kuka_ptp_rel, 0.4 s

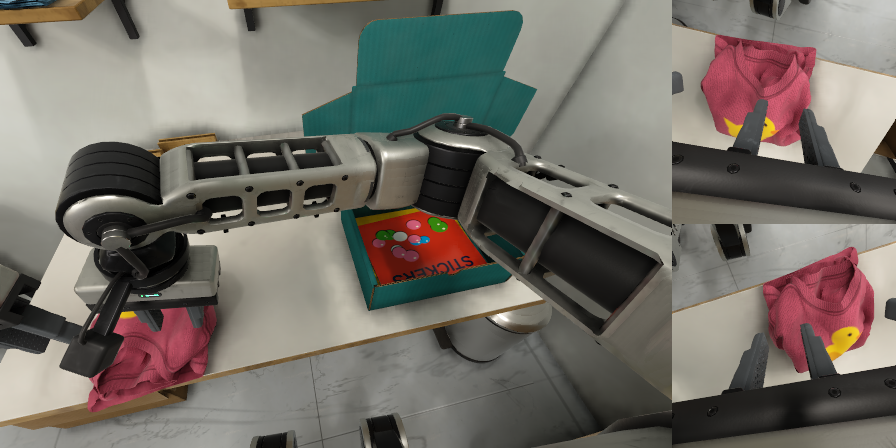R joints 75 -9 -84 97 -107 88 -79, 282 167 897, -1 21 -98, -4 98 21, 35. L joints 22 100 -35 135 -82 67 -140, 278 309 897, 1 -21 -98, -4 98 -21, 35. Torso joints 379. Base. Head -8 50. Camera 117 -10 1247, 64 -9 -77, -14 -99 0

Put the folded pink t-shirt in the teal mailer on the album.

L: PTP_REL {A1 -0.05, A2 -0.24, A3 0.11, A4 0.06, A5 -0.18, A6 0.15, A7 0.24}
SET_base({forward 12.9, left 0.2, turn_left 3.73})
